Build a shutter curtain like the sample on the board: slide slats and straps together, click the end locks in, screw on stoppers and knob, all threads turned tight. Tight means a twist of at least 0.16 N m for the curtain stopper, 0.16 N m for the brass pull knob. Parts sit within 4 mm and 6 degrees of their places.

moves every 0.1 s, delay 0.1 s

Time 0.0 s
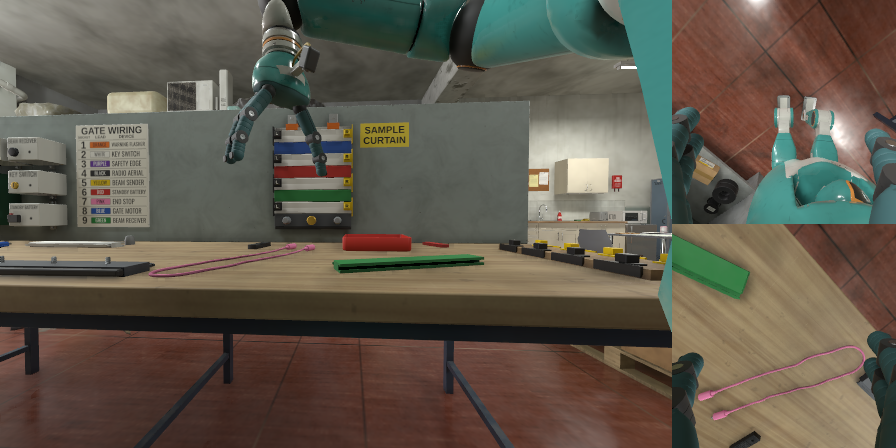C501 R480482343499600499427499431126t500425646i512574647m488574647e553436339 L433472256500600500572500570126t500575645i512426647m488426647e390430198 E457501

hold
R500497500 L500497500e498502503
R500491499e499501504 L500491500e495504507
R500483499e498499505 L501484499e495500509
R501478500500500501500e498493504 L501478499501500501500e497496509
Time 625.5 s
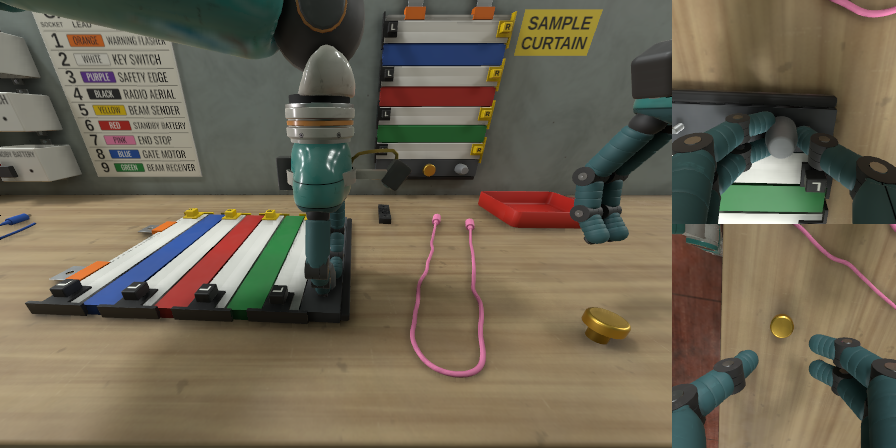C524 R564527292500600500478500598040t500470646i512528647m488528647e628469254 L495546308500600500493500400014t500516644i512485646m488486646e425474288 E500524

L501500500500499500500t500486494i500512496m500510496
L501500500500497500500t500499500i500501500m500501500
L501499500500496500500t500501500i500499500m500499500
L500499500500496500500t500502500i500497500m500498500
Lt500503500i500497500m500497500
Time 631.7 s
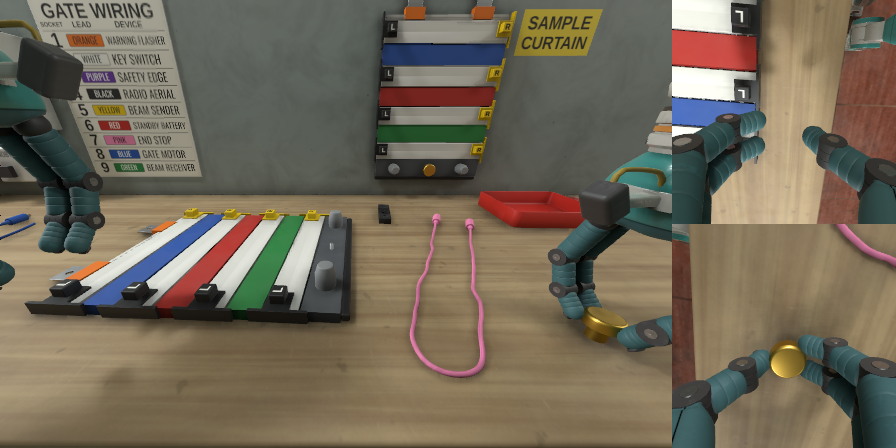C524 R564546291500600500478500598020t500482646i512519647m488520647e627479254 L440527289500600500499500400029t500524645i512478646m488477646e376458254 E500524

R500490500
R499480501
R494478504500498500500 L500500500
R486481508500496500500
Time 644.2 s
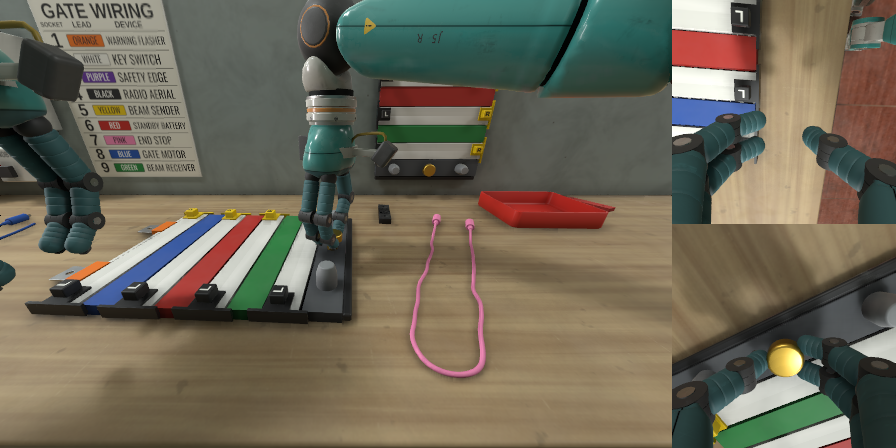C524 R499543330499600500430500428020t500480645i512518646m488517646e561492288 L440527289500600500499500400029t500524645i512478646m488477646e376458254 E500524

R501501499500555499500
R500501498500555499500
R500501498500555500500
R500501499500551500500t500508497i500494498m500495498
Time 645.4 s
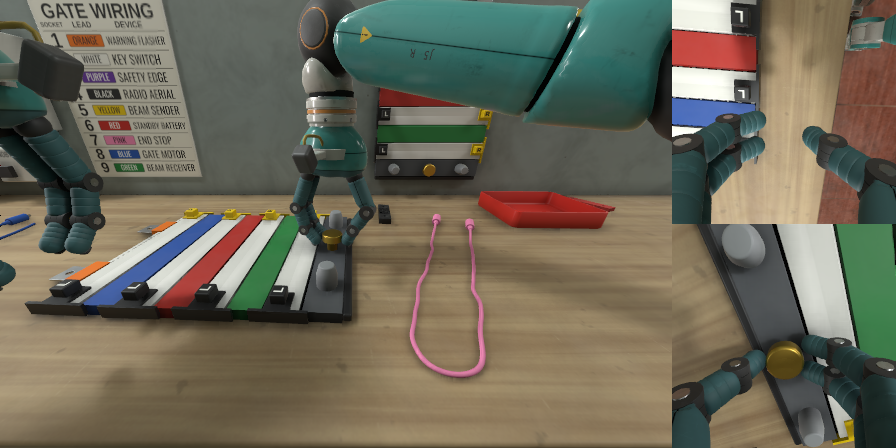C524 R499543329500600499405500530027t500477645i512522647m488521646e559497287 L440527289500600500499500400029t500524645i512478646m488477646e376458254 E500524

R500500500500456501500
R500500500500447501500
R500500500500445500500
R500500501500445500500
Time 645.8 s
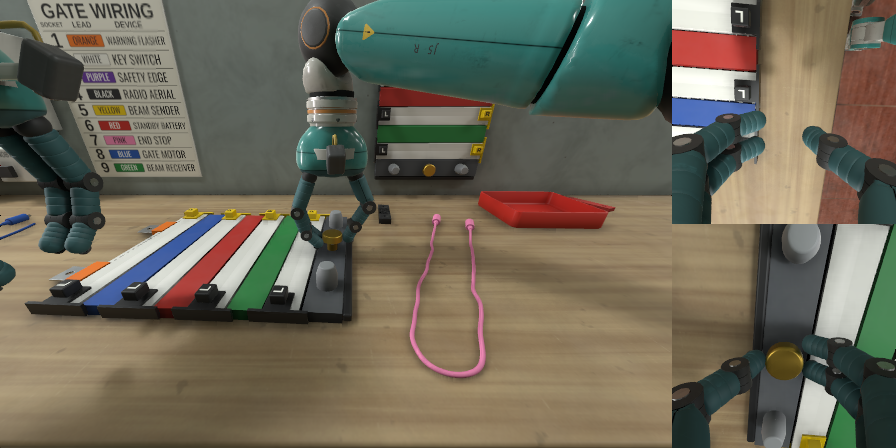C524 R499543329500600500409500458028t500477645i512522647m488522647e560493288 L440527289500600500499500400029t500524645i512478646m488477646e376458254 E500524

R500500501500445501500
R500499500500445501500e502496501
R499500500500445500500
R499501500500445500500
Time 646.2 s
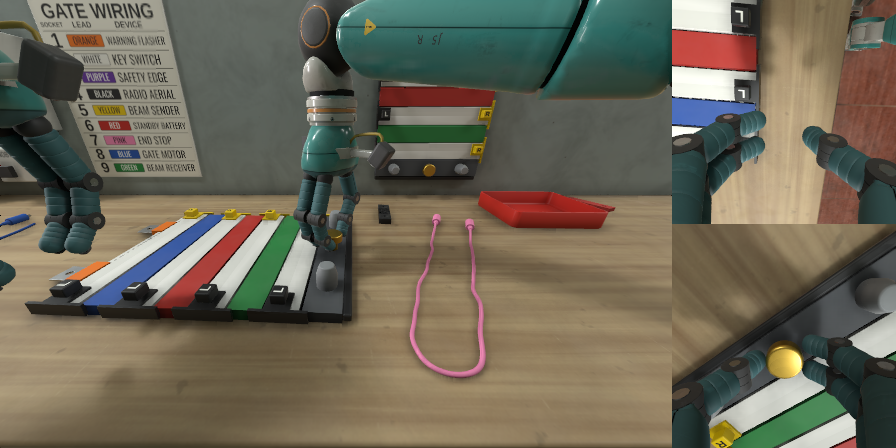C524 R499543329500600500461500408028t500477645i512522647m488522647e560491289 L440527289500600500499500400029t500524645i512478646m488477646e376458254 E500524

R500500500500445501500
R500499500500445501500
R499500500500445500500
R499500500500445500500
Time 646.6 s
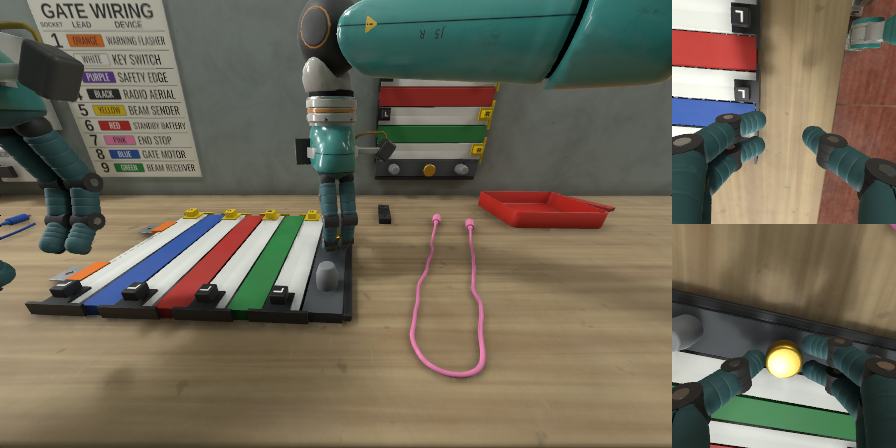C524 R499543329500600500551500414029t500477645i512522647m488522647e561488289 L440527289500600500499500400029t500524645i512478646m488477646e376458254 E500524

R499500500500445500500
R500500500500445500500
R500500499500445501500
R500500499500445501500
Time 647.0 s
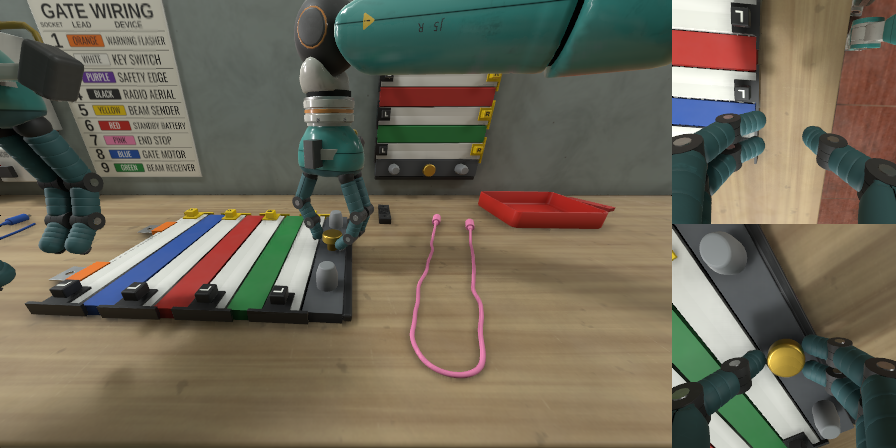C524 R499543329500600500595500470029t500477645i512522647m488522647e561485290 L440527289500600500499500400029t500524645i512478646m488477646e376458254 E500524

R500500500500445500500e500499500
R500500500500445500500
R500500499500445500500
R501500500500445500500
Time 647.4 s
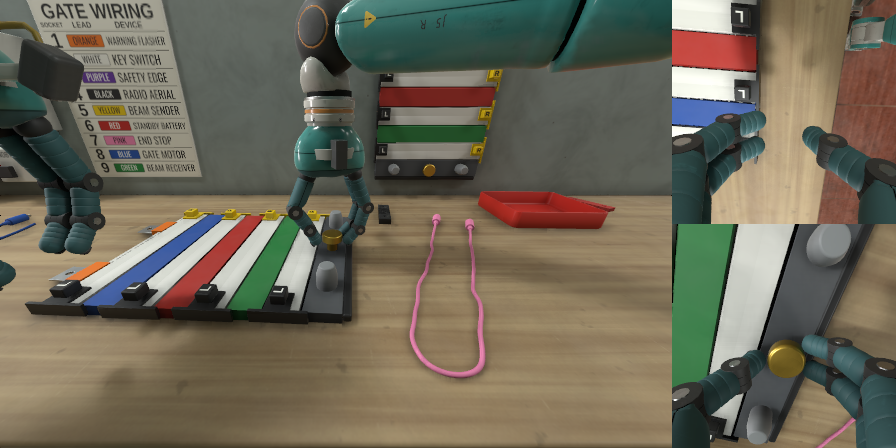C524 R499543329500600500586500551029t500477645i512522647m488522647e562484290 L440527289500600500499500400029t500524645i512478646m488477646e376458254 E500524

R501500500500445500500
R500500500499445500500
R500500499499445500500t500504500i500496500m500496500
R500500500500445501500i500495500m500495500
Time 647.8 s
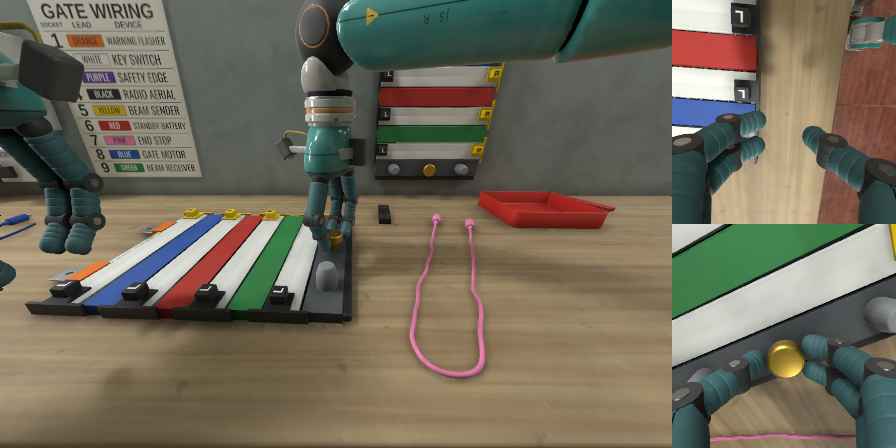C524 R499543329500600500520500598028t500477645i512522647m488522647e562482290 L440527289500600500499500400029t500524645i512478646m488477646e376458254 E500524

R501500500500445501500t500504500
R501500500500445500500t500499500i500495500m500501500
R500500500500448500500t500502499i500498499m500498499
R500500500500468500500t500506498i500495498m500495498
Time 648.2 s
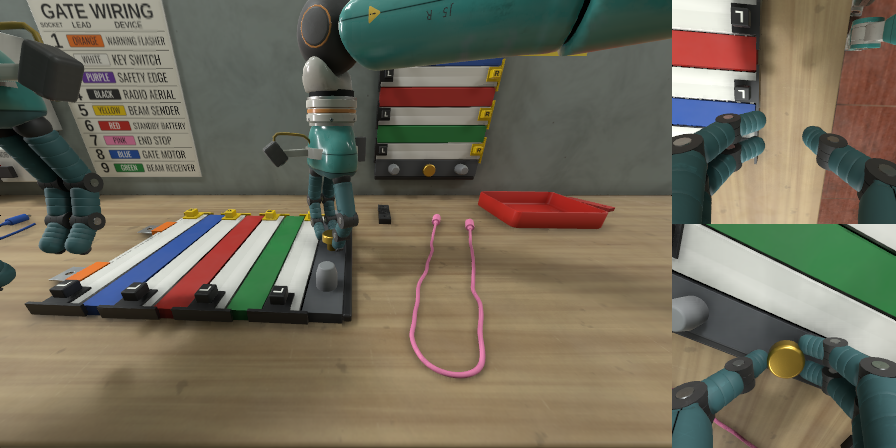C524 R499543329500600500442500581024t500479646i512519647m488520647e562481290 L440527289500600500499500400029t500524645i512478646m488477646e376458254 E500524

R501500500500493500500t500509497i500495498m500493498
R500500500500522500500
R500500500500544500500t500507498e499506500
R500500500500553500500
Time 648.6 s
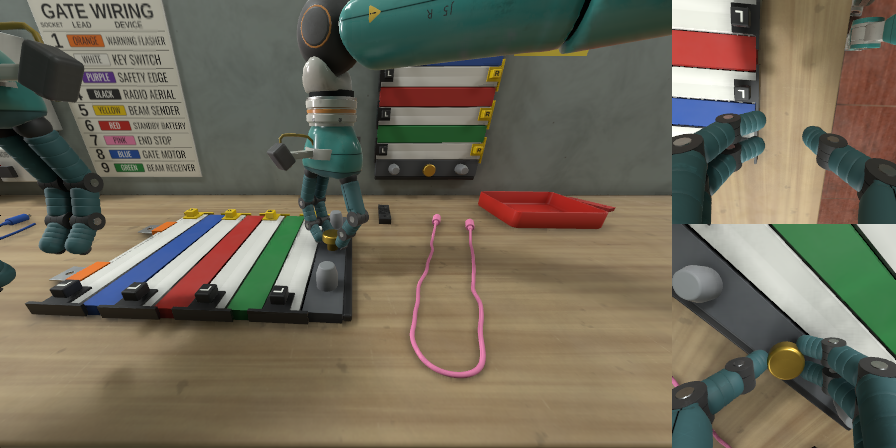C524 R499543329500600500446500584021t500480645i512518646m488519646e562482290 L440527289500600500499500400029t500524645i512478646m488477646e376458254 E500524

R500500500500555500500
R500500500500555499500
R500500500500555499500t500508497i500495498m500493498
R500500500500555500500t500509497i500494498m500492498
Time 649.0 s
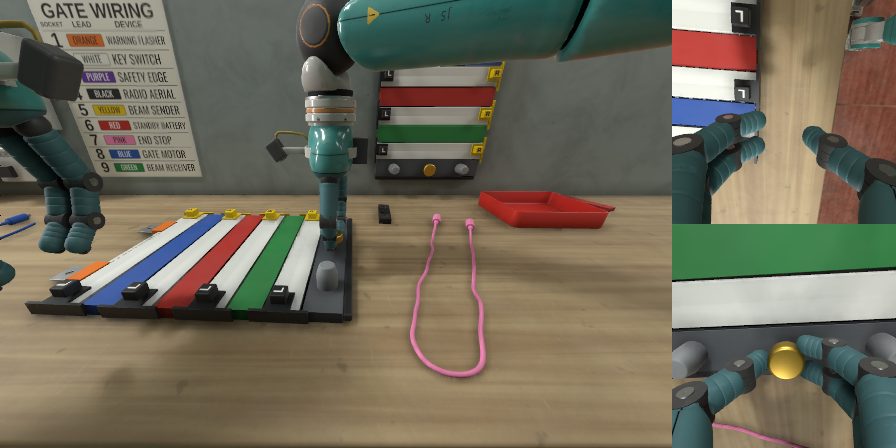C524 R499543329500600500526500597021t500480645i512518646m488520646e562483290 L440527289500600500499500400029t500524645i512478646m488477646e376458254 E500524

R500500500500555500500t500510497i500493498m500491498
R500500500500555500500
R500500500500555500500m500491497
R500500500500555500500
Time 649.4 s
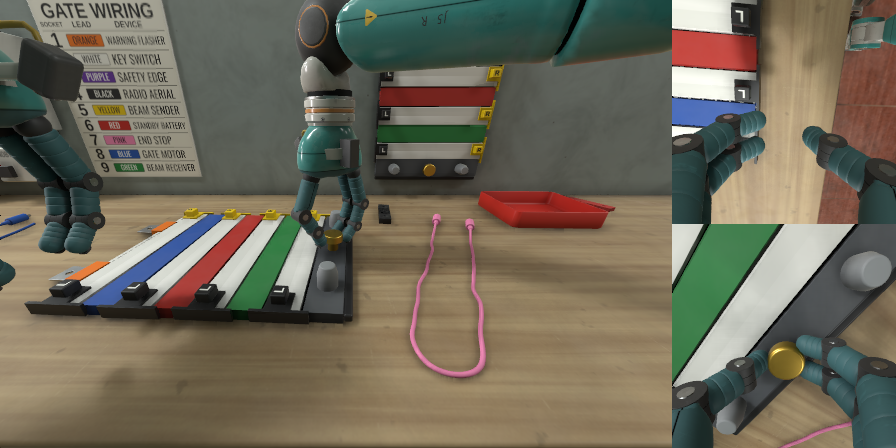C524 R499543329500600500589500546021t500481645i512518646m488519647e562484290 L440527289500600500499500400029t500524645i512478646m488477646e376458254 E500524

R500500500500555500500e499507499
R500500499500555500500t500506498i500496499m500494498
R499500499500555500500t500507498
R500501500500555499500t500508497i500494498m500492498
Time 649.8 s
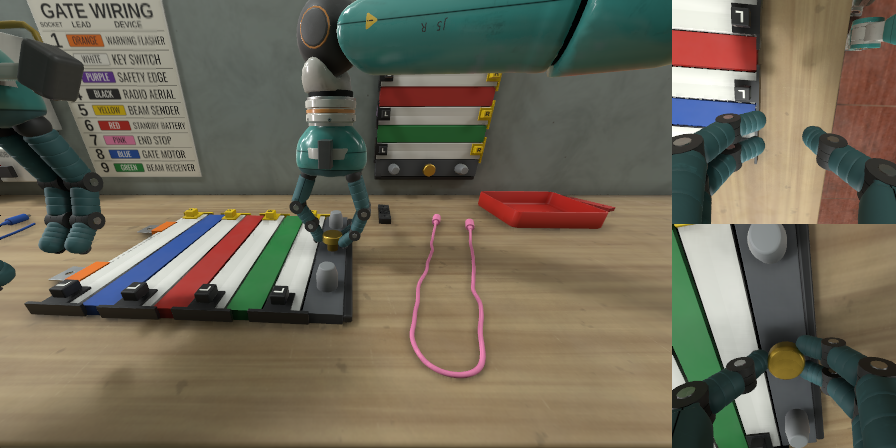C524 R499543329499600500589500455021t500481645i512518647m488520647e562487290 L440527289500600500499500400029t500524645i512478646m488477646e376458254 E500524

R500501500500555499500t500507498i500495498m500493498
R500500500500555500500t500508497i500494498m500492498
R500500500500555500500t500509497i500493498m500491497
R500500500500555500500e498509498
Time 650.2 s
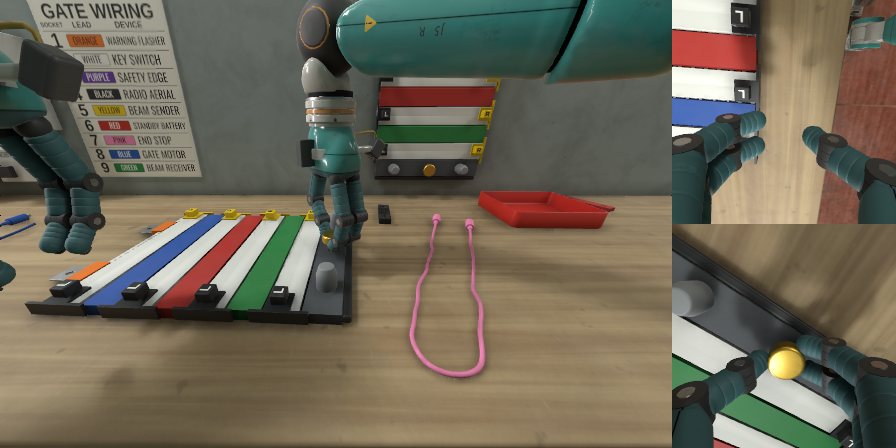C524 R499543329500600500537500407021t500481645i512518646m488519647e561488289 L440527289500600500499500400029t500524645i512478646m488477646e376458254 E500524

R499501500500555500500
R500501500500555499500t500508497i500495498m500492497
R500500500500555499500t500509497i500494498
R500501501500555500500m500491497
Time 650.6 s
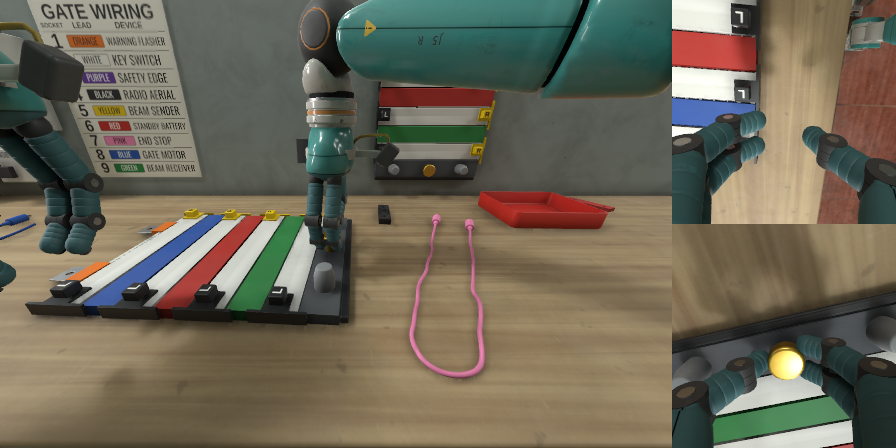C524 R499543329500600500457500410021t500481645i512518646m488519646e560492288 L440528289500600500499500400029t500524645i512478646m488477646e376458254 E500524

R500501501500556500500t500508497m500492498
R500500500500555499500t500509497i500493498m500491498
R500500500500555499500
R501501500500555500500t500508497i500494498m500492497
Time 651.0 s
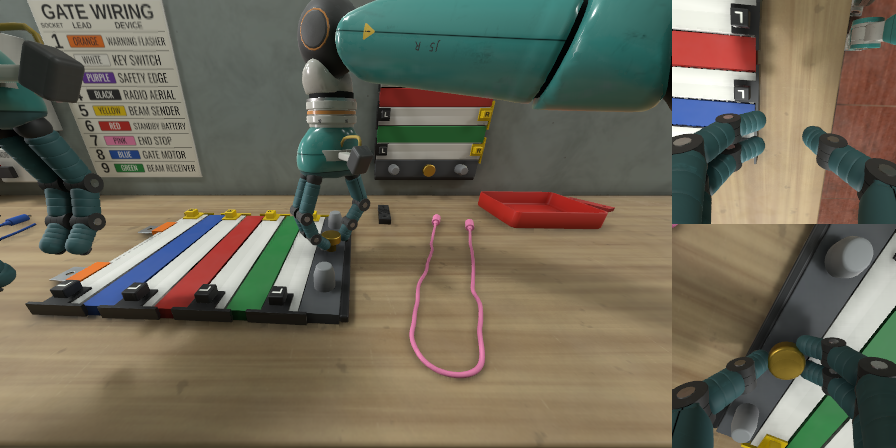C524 R499543329500600500404500472021t500481645i512518646m488519647e560495288 L440528289500600500499500400029t500524645i512478646m488477646e376458254 E500524

R501501500500551500500t500505499i500497499m500495499e498511497
R501501500500532499500t500501500i500499500m500498500
R500501500500512499500t500499500i500501500m500501500
Rt500498500i500502500m500502500
